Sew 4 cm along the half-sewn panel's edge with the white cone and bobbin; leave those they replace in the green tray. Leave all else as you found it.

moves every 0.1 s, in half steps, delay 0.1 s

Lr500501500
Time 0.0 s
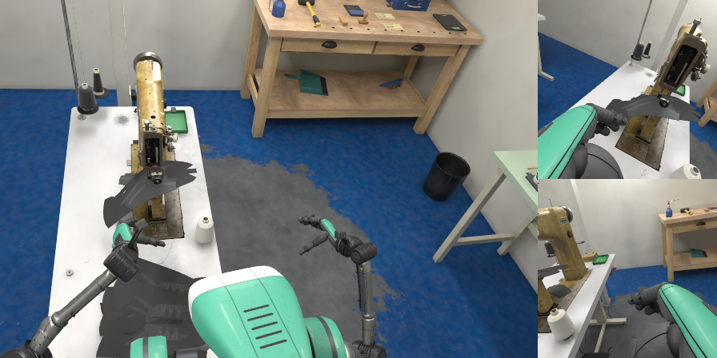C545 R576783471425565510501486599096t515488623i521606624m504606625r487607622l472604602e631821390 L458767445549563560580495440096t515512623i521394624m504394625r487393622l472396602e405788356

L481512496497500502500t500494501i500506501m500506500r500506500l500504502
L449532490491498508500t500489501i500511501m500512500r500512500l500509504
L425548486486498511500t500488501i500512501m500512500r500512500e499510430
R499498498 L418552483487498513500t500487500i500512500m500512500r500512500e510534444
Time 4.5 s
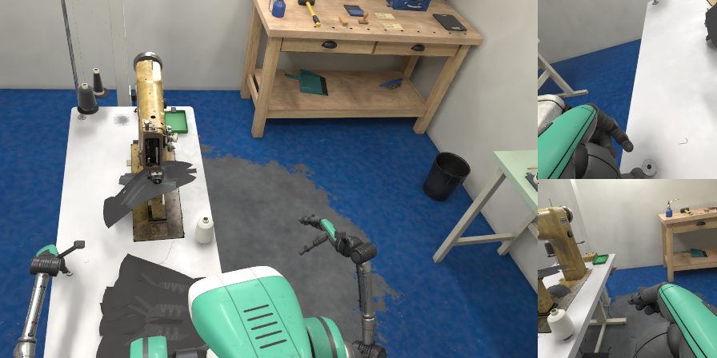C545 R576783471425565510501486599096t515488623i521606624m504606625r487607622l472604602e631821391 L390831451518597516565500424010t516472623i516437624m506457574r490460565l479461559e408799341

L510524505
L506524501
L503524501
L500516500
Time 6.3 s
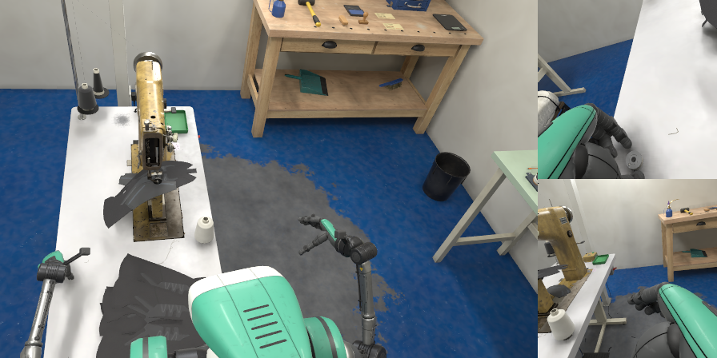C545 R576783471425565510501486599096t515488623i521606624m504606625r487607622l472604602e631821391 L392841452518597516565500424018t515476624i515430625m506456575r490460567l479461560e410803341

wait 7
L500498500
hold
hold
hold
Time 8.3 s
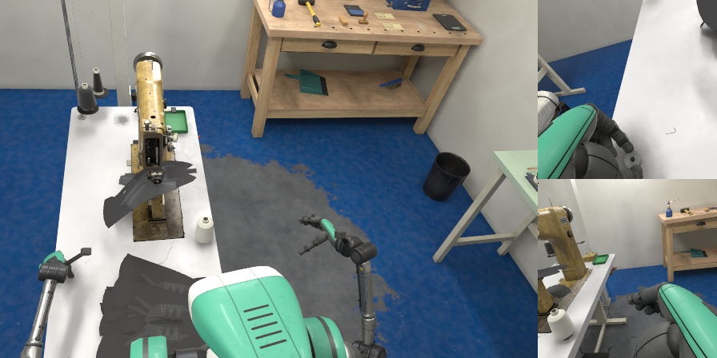C545 R576783471425565510501486599096t515488623i521606624m504606625r487607622l472604602e631821391 L393841452518597516565500424007t515469625i515437626m506457574r490460566l478461559e410803341

Lt501490498i502509498m500500497r500500497
Li501508498m500500497r500500497l501499497
Lm500500497r500500497
Lm500500497r500500497
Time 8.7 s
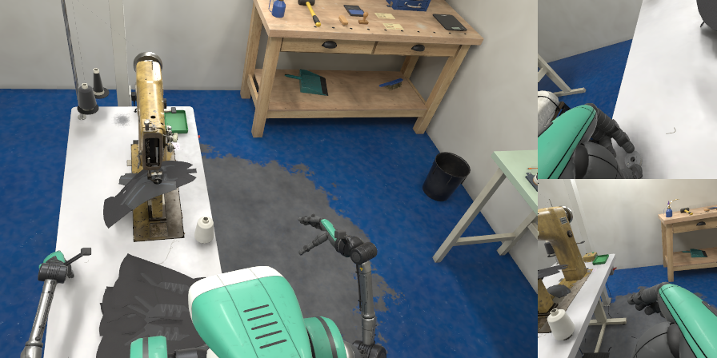C545 R576783471425565510501486599096t515488623i521606624m504606625r487607622l472604602e631821391 L393841452518597516565500424006t515468624i516438626m506456570r490460562l479460556e410803341

Lm500500497r500500497l500500498
hold
Lm500500497r500499497l500500498
L500496500
L500492500m500500497l500499498
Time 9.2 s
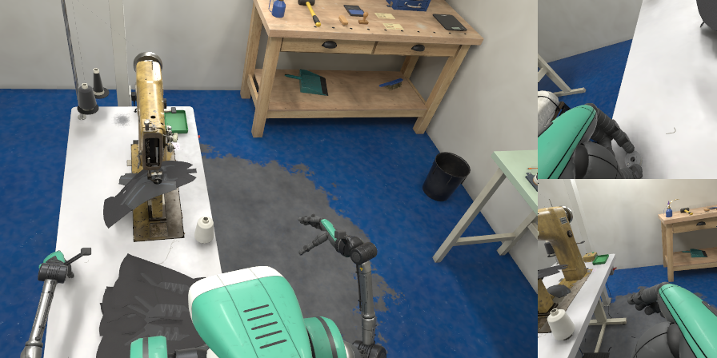C545 R576783471425565510501486599096t515488623i521606624m504606625r487607622l472604602e631821391 L393841452518597516565500424006t515468625i516438626m506456566r490460558l479460553e410803341

L500486500
L499486498t500495498m500499498r499499499
L500480500t500494498i500506498l500499500
L500480500r499498499
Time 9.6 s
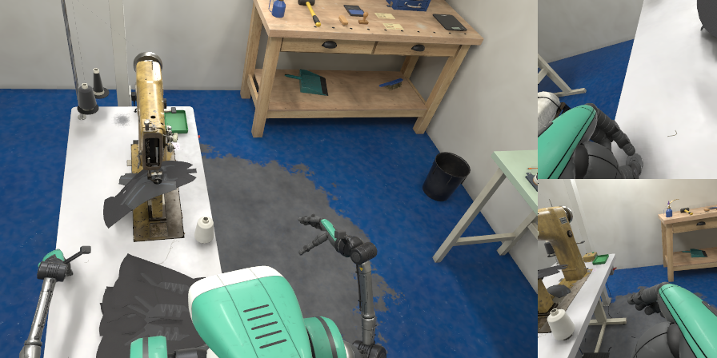C545 R576783471425565510501486599096t515488623i521606624m504606625r487607622l472604602e631821391 L392838452518597516566500424001t515465624i517442624m507456563r490459557l478459551e409802341

Li500505499
L500494500t502494498
hold
hold
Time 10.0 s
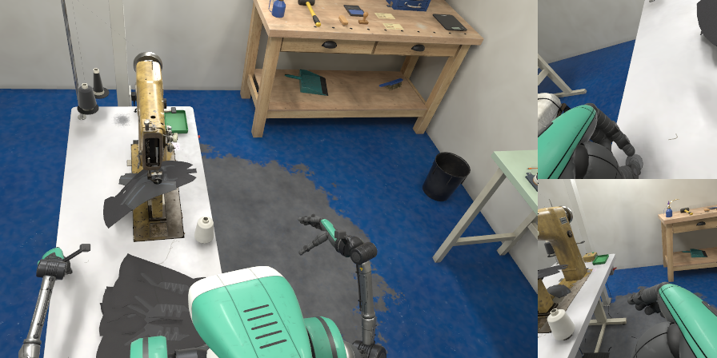C545 R576783471425565510501486599096t515488623i521606624m504606625r487607622l472604602e631821391 L393836452518597516565500424001t515465624i516442625m507455563r490457556l478458551e409801342

R500498500
R501490497e514482491 L499490498e503496501
R501476497e527460483 L499476498e507488500
R502460496503500501500e532438475 L502458499503500501500e510476501
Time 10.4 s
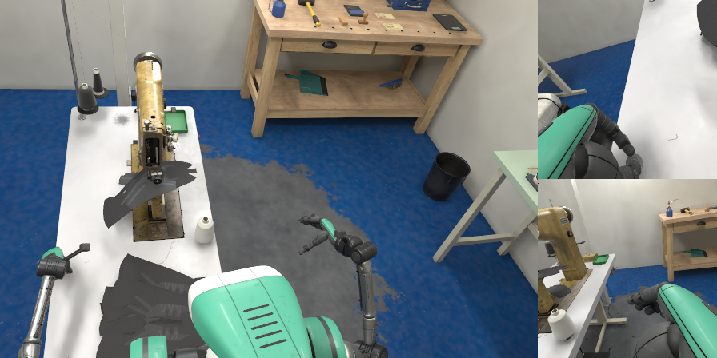C545 R576782471425565510501486599096t515488623i521606624m504606625r487607622l472604602e631820390 L392835452518597516566500424001t515465624i516442625m507455563r490457556l478458551e409801342

R502452496e530428476 L502450499e511468503
R501444497e529420482 L502442499e510462505
R500446500e524424485 L500446500e510462505
R500454500e517432485 L500454500e511462503
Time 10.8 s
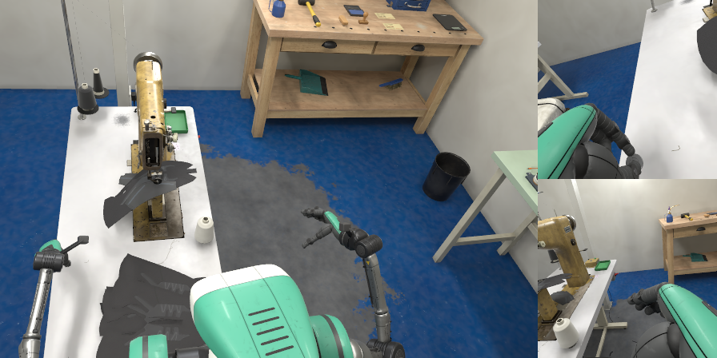C545 R576771470425565511501485599096t515488623i521606624m504606625r487607622l472604602e638806386 L393824452518597517565501424001t515465624i516442625m507455563r490457556l478458551e411795342

R500454500e515436486 L500456500e511462503
R500458500e512440485 L500456500e511462503
R500458500e510440486 L500456500e509460504
R500456500e511438488 L500458500e509460504
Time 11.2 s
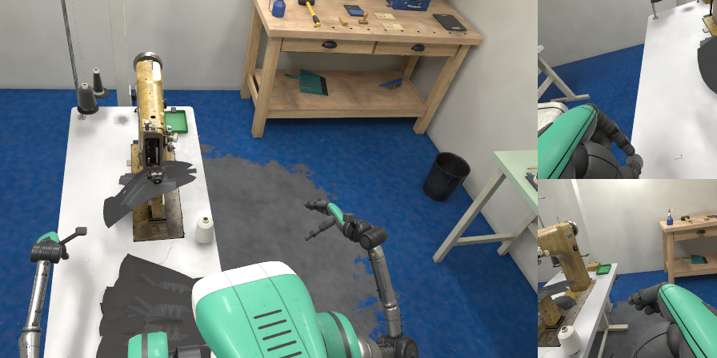C545 R576762470425565510501485599096t515488623i521606624m504606625r487607622l472604602e641792384 L393814452518597517565501424001t515465624i516442625m507455563r490457556l478458551e413787343

R500456500e512436490 L500456500e509460504
R501460502e511440488 L500458500e509462504
R500460500e512440490 L499458498e509462504
R500462500e511442491 L500462500e509462504
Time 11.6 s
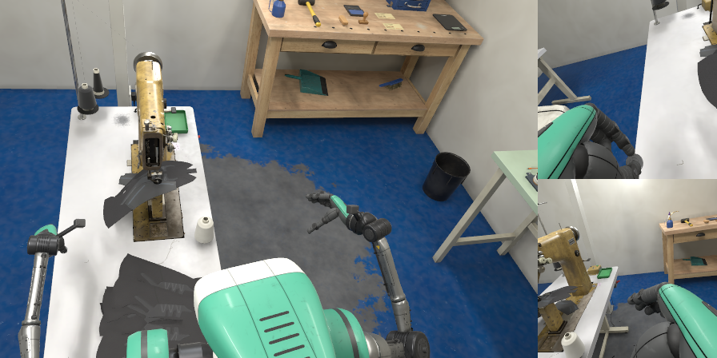C545 R576753470425565510501485599096t515488623i521606624m504606625r487607622l472604602e643780381 L393806452518597517565501424001t515465624i516442625m507455563r490457556l478458551e415779344

R500462500e511442491 L500464500e509462504
R501462502e511438491 L500462500e510462505
R501466502e511438488 L500468500498500501500e512464504
R500478500499500498500e511446488 L500478500e512472504
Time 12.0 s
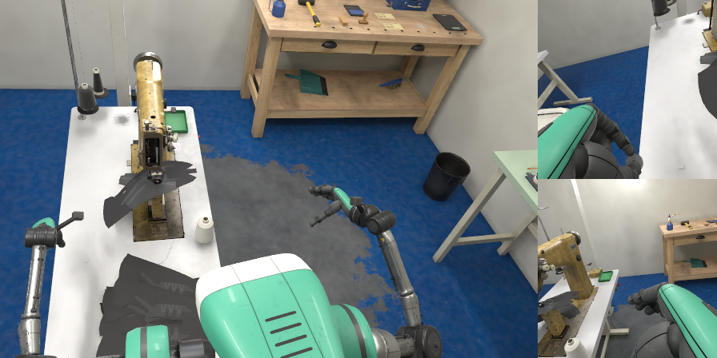C545 R576745471425565510501485599096t515488623i521606624m504606625r487607622l472604602e646767379 L393798452518597517565501424001t515465624i516442625m507455563r490457556l478458551e417771344

R500492500e509466492 Le509488504
Re505486497
hold
hold
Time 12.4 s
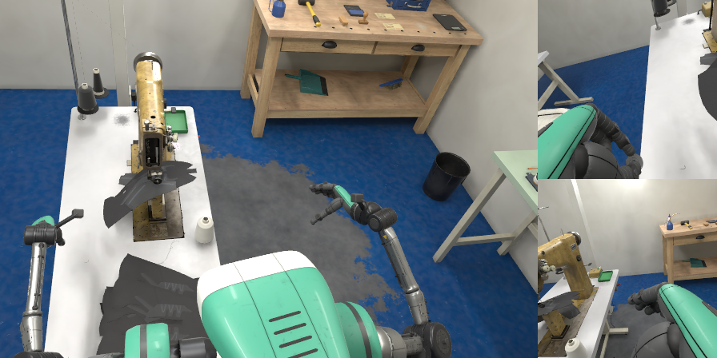C545 R576744471425566510501486599096t515488623i521606624m504606625r487607622l472604602e647760377 L393797452518597516565500424001t515465624i516442625m507455563r490457556l478458551e419768345

hold
L538508478502506496500t500494499i501506498m500500501
R500498500 L576520459505514492500
L596528447505518490500
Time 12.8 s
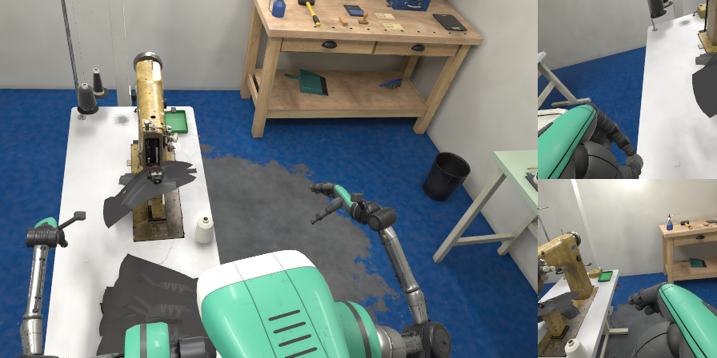C545 R576744471425566510501486599096t515488623i521606624m504606625r487607622l472604602e648760377 L397798449520597516563500423001t515465624i516443625m507455563r490457556l478458551e419769343

L597526448507520489500t501495499i501505499
L597528448507520489500t501497499i500503500m500500501r500500501l501501501
L599528450507520489500t501498499i500501500m500500503r500501502l501501502
L601526458505520490500m500501504r500501503l501501503
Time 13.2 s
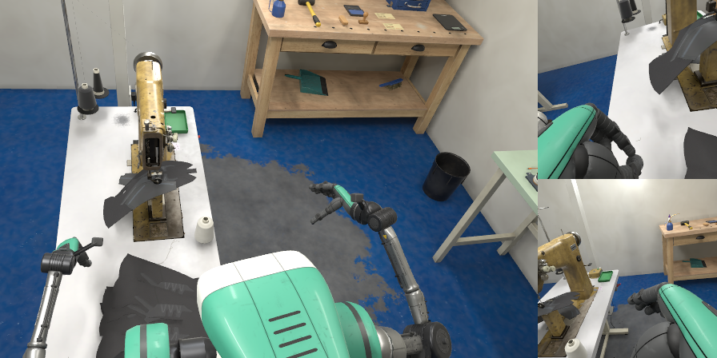C545 R576744471425565510501486599096t515488623i521606624m504606625r487607622l472604602e647760377 L417803438529594518553500415001t515465624i516443625m507455564r490457557l478459552e421773327

L604524466504520491500t500499500i500501500m500501504r500501504l500501503
L606520474503522493500i500501500m500501504l500501503
L608520480501522494500i500500499r500501503
L608520484501522494500i500501500m500500503l501501502
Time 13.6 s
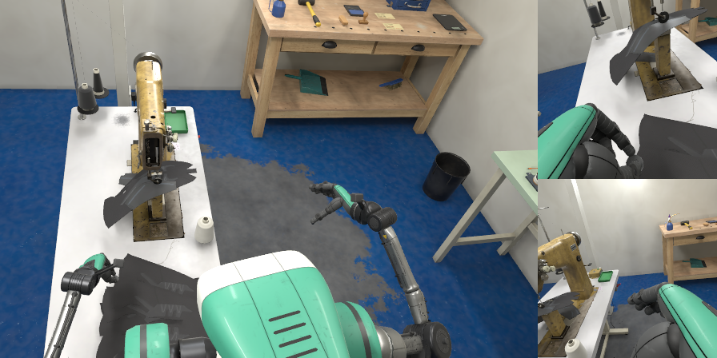C545 R576744471425565510501486599096t515488623i521606624m504606625r487607622l472604602e647760378 L438808431536592516540500408001t515466624i516442625m507457569r490459561l478460556e426776318

L608520484500522493500r500501502
L608518484500522493500
L608518484501522494500m500500501r500500502l500500501
L608518484501522494500
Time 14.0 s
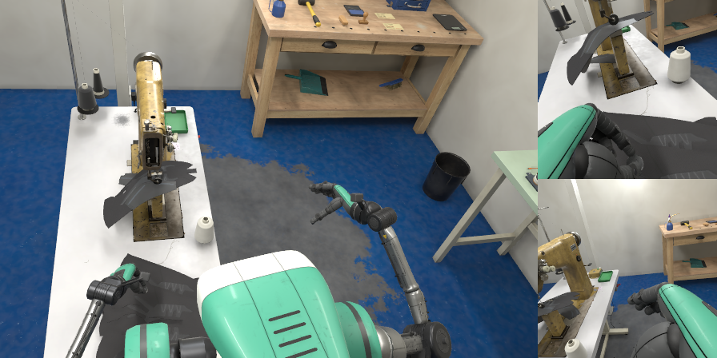C545 R576744471425566510501486599096t515488623i521606624m504606625r487607622l472604602e647760378 L460812427542590510526499403001t515465624i516442626m507457571r490460563l479461557e429780316

L608518484501522494500
L609518486501524494500m499500501
L609520486501524494500
L608518484501522494500l501500501
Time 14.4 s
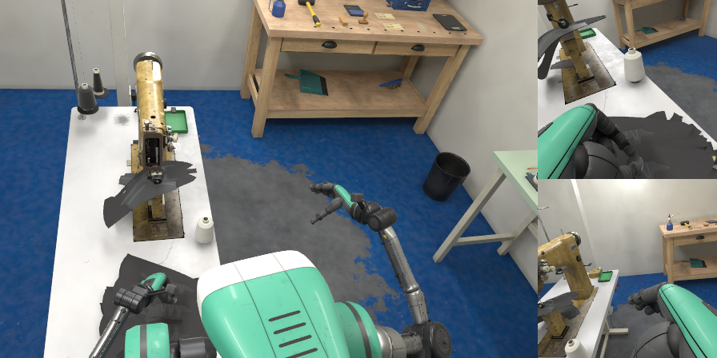C545 R576744471425566510501486599096t515488623i521606624m504606625r487607622l472604602e648760378 L483816423546589504510499400001t515466624i516442626m506457572r490460564l478461558e434784317

L608518484501522494500
L608518484501522494500
L602518486501520494500
L566512489500512496500
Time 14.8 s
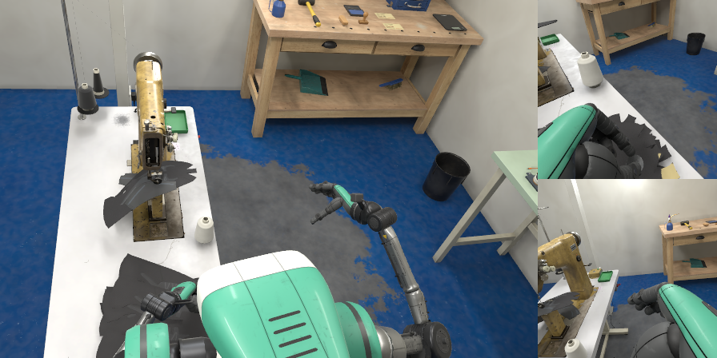C545 R576744471425566510501486599096t515488623i521606624m504606625r487607622l472604602e648760378 L505820419549587497494500400001t515466624i516442626m506457573r490460565l479461559e441789321

hold
hold
hold
hold
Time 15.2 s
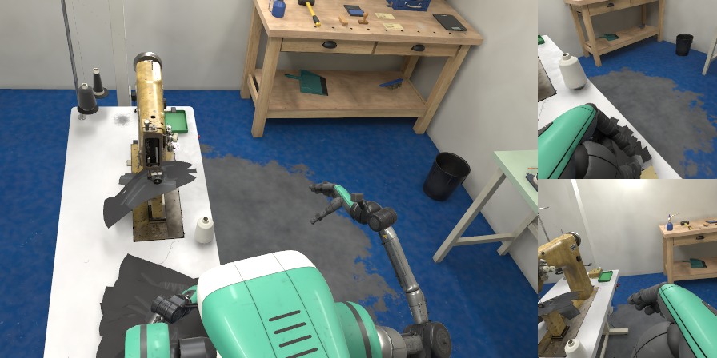C545 R576744471425566510501486599096t515488623i521606624m504606625r487607622l472604602e647760378 L511821418550586495491500400001t515466624i516442626m506457573r490460565l479461559e444791322

L500504500t501497499i501502499
L501508502t501492498i501506498m500500498r500500498l500500498
L500512500i501506498m501500497r500500497
L500510500t501492498l501500497
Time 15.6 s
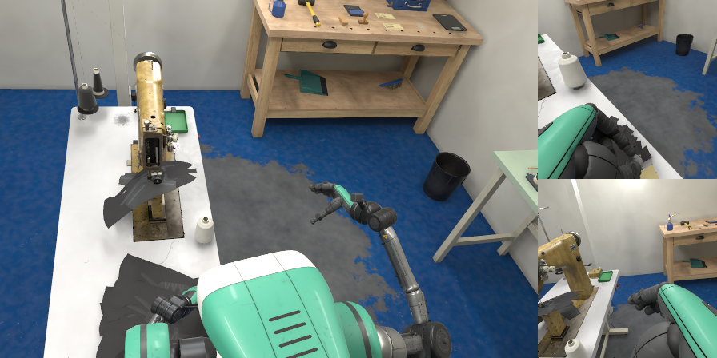C545 R576744471425565510501486599096t515488623i521606624m504606625r487607622l472604602e648760378 L511822418550586495491499400000t515465624i516443625m506457572r490460564l479461558e444791322

L500508500m500500497r500500497
Lt502492498m500500497r500500497l501499498
Lm500500497l500500498
hold
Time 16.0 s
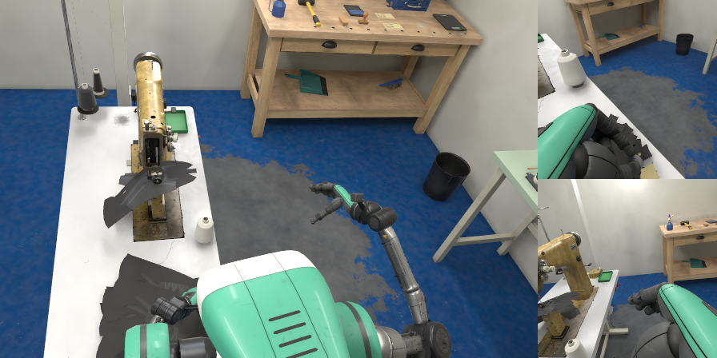C545 R576744471425565510501486599096t515488623i521606624m504606625r487607622l472604602e648760378 L511824418550586495491499400000t515465624i516443625m506456568r490460560l479460555e445791322

Lm500500497r500499498l500499498
R499498498499500503500
R494498499497502507500
R490498499495502510500
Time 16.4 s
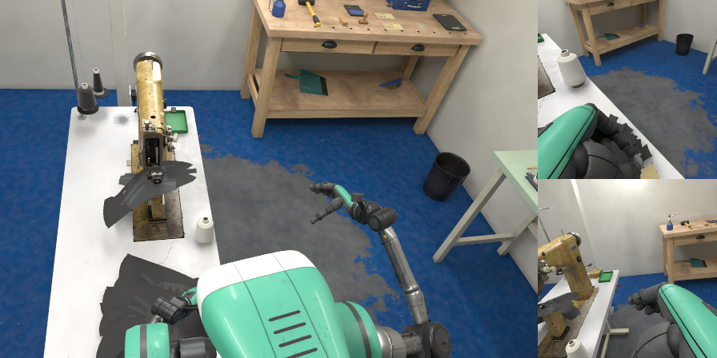C545 R576744471424565510501486599096t515488623i521606624m504606625r487607622l472604602e647760377 L511823418550586495491500400000t515465625i516443625m507456565r490459558l479459553e445791322

R486496500492504514500e502498499 Lm500499500r500499499
R480496498489504521500e503498498
R475494497485504526500e502502496
R472494496482506532500e498506497
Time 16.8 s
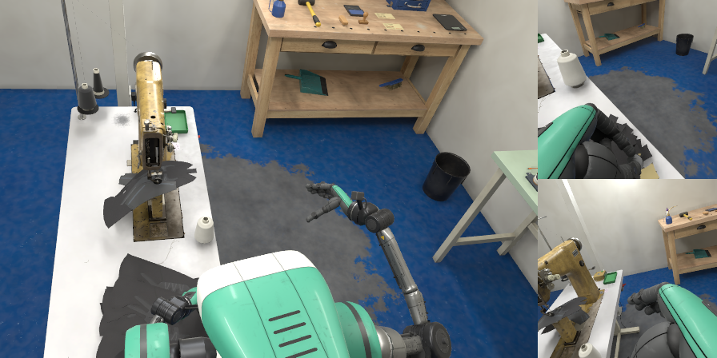C545 R572743471417556508505493600096t515488623i521606624m504606625r487607622l472604602e647760377 L511824418550586495491499400000t515465625i516443625m507456565r490458558l479459552e445791322

R469490496479508539500e498504497
R466490495474508545500e498506497
R466486495471508549500e498508497
R466486495466508552500e497508495
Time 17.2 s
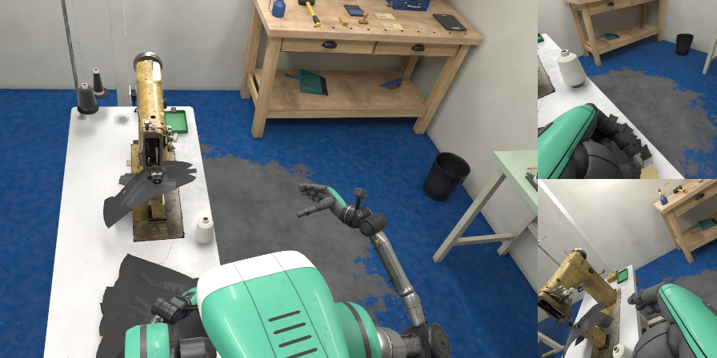C545 R565740470405531506510511599096t515488623i521606624m504606625r487607622l472604602e647761377 L511823418550586495491499400000t515465625i516443625m507455565r490458558l479459552e445792322

R467486497461508558500e497508495
R467484497457508563500e497508495
R472486496452508566500e496510493
R476488499448506571500e496510493
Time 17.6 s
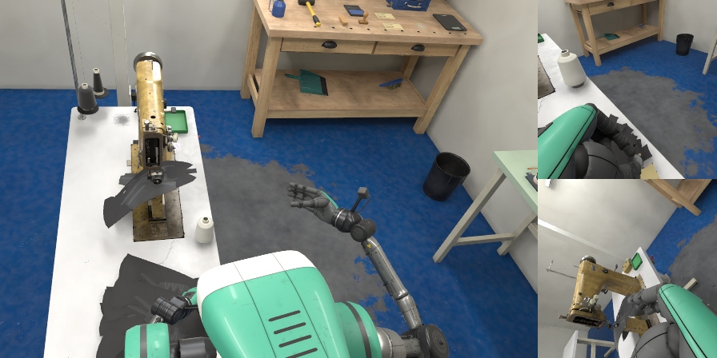C545 R558735470401492508504540592096t515488623i521606624m504606625r487607622l472604602e646763376 L511823418550586495491499400000t515465625i516443625m507455565r490458558l479459552e445791322

R481490500442504574500e496510493
R487494501437504577500e496512493
R490498504434504579500e496512490
R494504506432502583500e495512492
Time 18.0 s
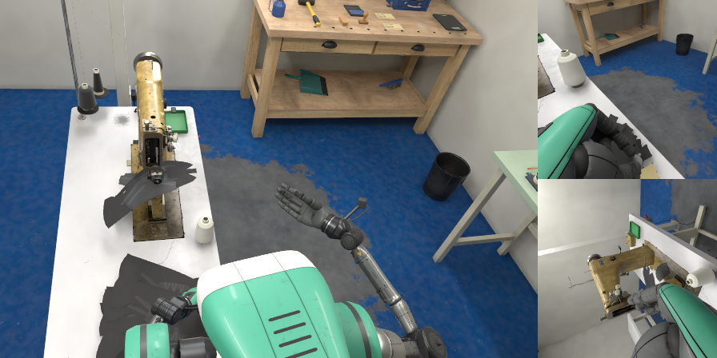C545 R555732470418448524477569569096t515488623i521606624m504606625r487607622l472604602e646765375 L511824418550586495491499400000t515465625i516443625m507455565r490458558l479459552e445791322

R500510507428500585500e495510492
R505522508424498590500e496512490
R507530507423496591500e495512489
R509538506424496593500e495514489
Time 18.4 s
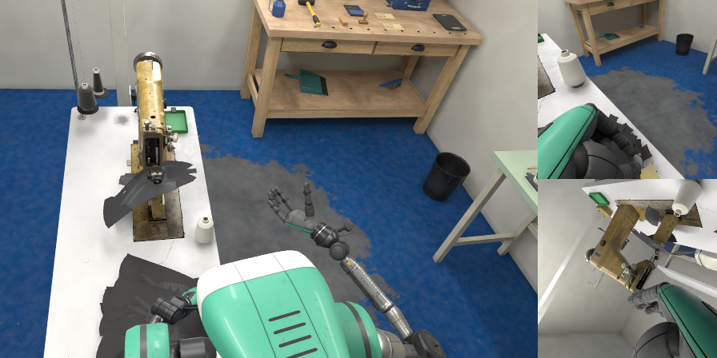C545 R557734474459428557432565533096t515488623i521606624m504606625r487607622l472604602e645767373 L511824418550586495491499400000t515465625i516443625m507455565r490458558l479459552e445791322

R509544504423496596500e494512487 Lt503492497
R510556501424496597500e494512487
R510560496425496599500e494512487
R507568493425496599500e494512487
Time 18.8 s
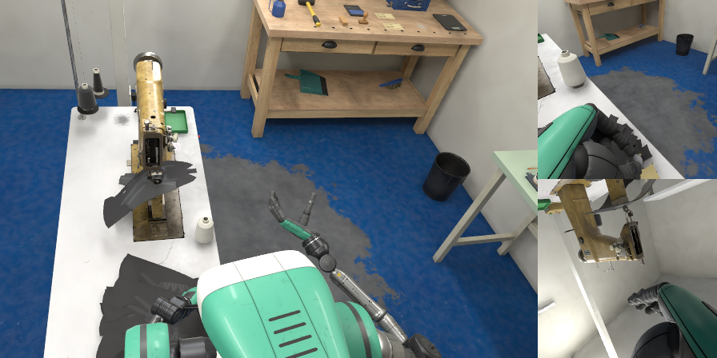C545 R561745475500454589401515508096t515488623i521606624m504606625r487607622l472604602e644769370 L511823418550586495491500400001t516465624i516443625m507455565r490458558l479459552e445791322

R505572490428498600500e495510489
R505574485432502599500e495510489
R503576479435506600500e495510489
R503574475440508599500e497510488
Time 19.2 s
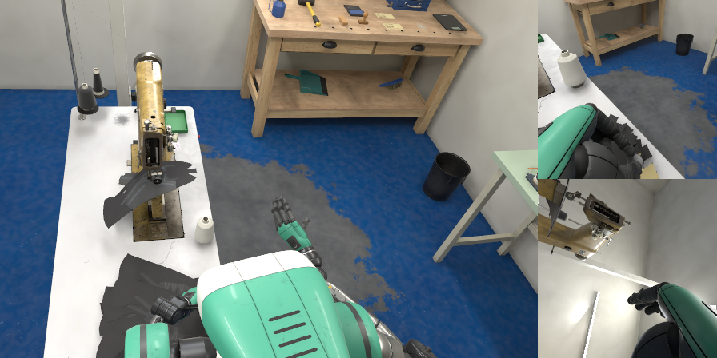C545 R563762473514507599415451516096t515488623i521606624m504606625r487607622l472604602e643772368 L511824418550586495491499400001t516465624i516443625m507455565r490458558l479459552e445791322

R502574470443512597500e496508486
R502572466445514593500e496510486
R503566463449518591500e496508486
R504566462454522588500e495508489
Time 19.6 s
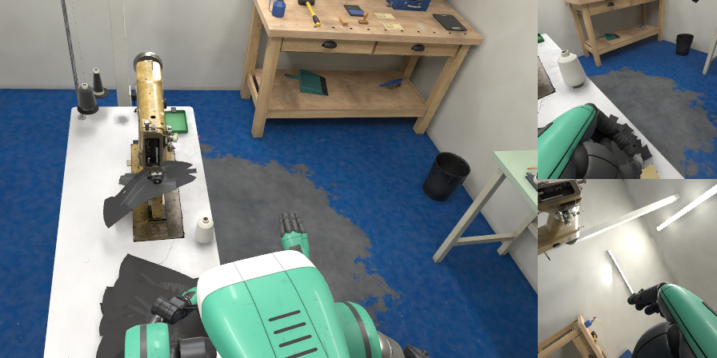C545 R563779467501550587465419547096t515488623i521606624m504606625r487607622l472604602e642773365 L511823418550586495491500400001t516465624i516443625m507455565r490458558l479459552e445791322

R506562461459526582500e495508489
R508560460462528576500e495508489
R508556460465530572500e495508489
R509550459469532567500e496506490 Lt501492498
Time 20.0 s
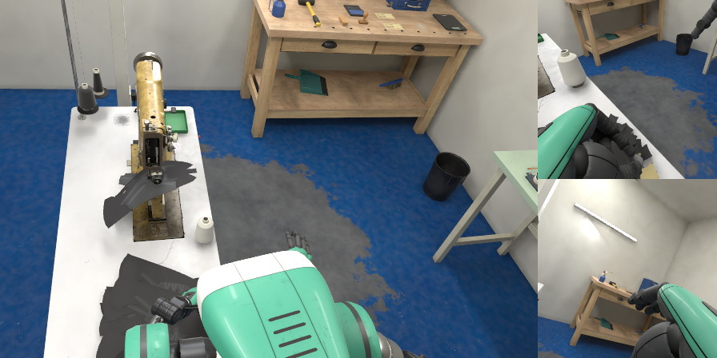C545 R563792458480567572522431569096t515488623i521606624m504606625r487607622l472604602e641775362 L511823418550586495491499400001t516465624i516443625m507455565r490458558l479459552e445792322

R509546459472532560500e496506490
R512542459475532554500e496506490
R512538462478532547500e495506492
R513536464482532542500e496504493
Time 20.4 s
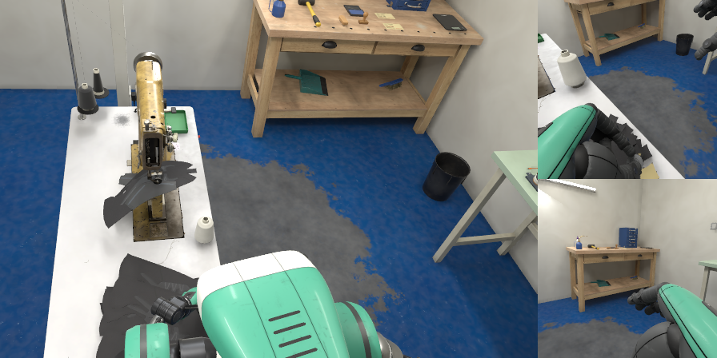C545 R565802449467568566561462570096t515488623i521606624m504606625r487607622l472604602e640776360 L511823418550586495491499400001t516465624i516443625m507455565r490458558l479459552e445792322

R511532465485530536500e496504493
R510528468486526530500e499504494
R511522472488522526500e499504494
R510518475492520521500e500502496
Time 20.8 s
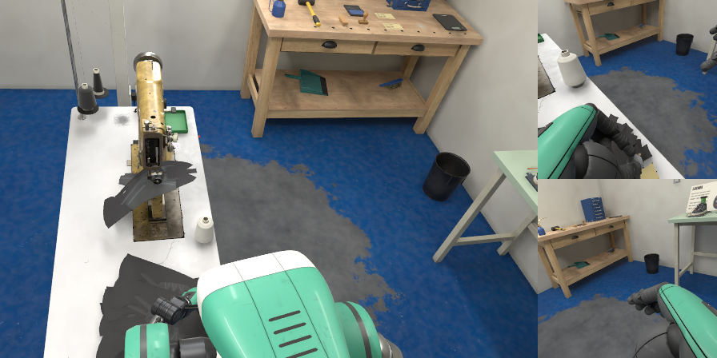C545 R567808442463566566581487558096t515488623i521606624m504606625r487607622l472604602e640777359 L511824418550586495491499400001t516465624i516443625m507455565r490458558l479459552e445791322

R508514479493518516500e498502497
R507510484493514511500e496502498
R504508491495508508500e499502498
R501506494498504504500
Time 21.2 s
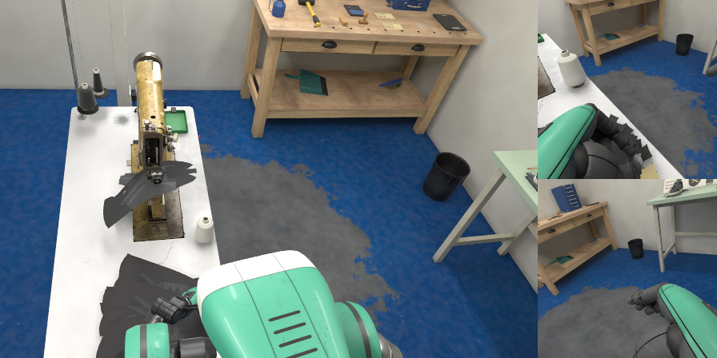C545 R568811438464564567588499548096t515488623i521606624m504606625r487607622l472604602e639777358 L511823418550586495491500400001t516465624i516443625m507455565r490458558l479459552e445791322

R501502497
hold
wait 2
B500498501
B499494505
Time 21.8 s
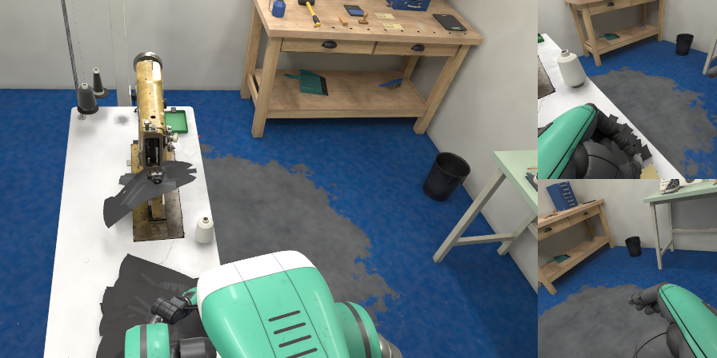C545 R568811438464564567588500547096t515488623i521606624m504606625r487607622l472604602e639777357 L511823418550586495491500400001t516465624i516443625m507455565r490458558l479459552e445792322

B499488511
B498481517
B498474522
B497468527
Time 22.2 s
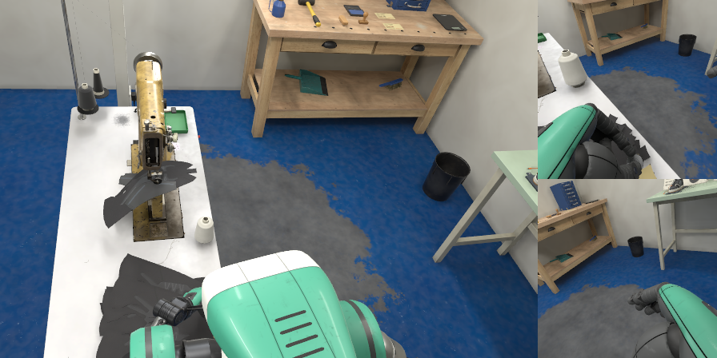C545 R569811439462564566587499550096t515488623i521606624m504606625r487607622l472604602e643777361 L512823418550586496493500400001t516465624i516443625m507455565r490458558l479459552e449792320

B497463532
B497459536
B497454540
B496450543
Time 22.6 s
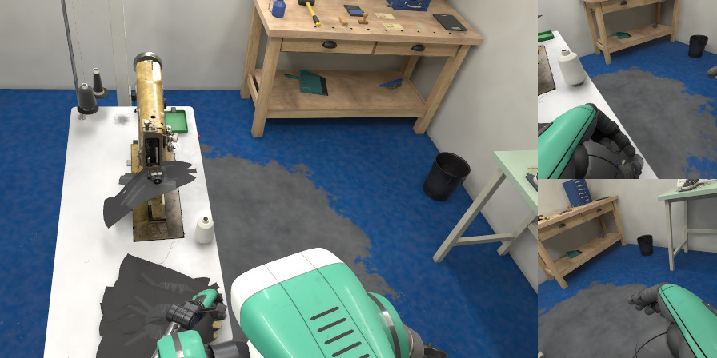C545 R575811444457564563582500557096t515488623i521606624m504606625r487607622l472604602e655777372 L520823418550586501502500400001t516465624i516443625m507455565r490458558l479459552e465792315

B496446546
B496444548
B496442550
B496442551
